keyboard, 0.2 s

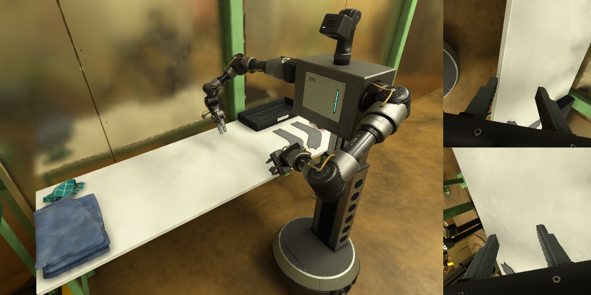R -48 800 1450, 31 79 -53, -40 62 68, 55. L 194 806 1050, -33 75 58, -37 -67 65, 55. Base. Camera 964, -4 54 84, 100 7 0

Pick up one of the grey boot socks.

B -31 0 -0.1
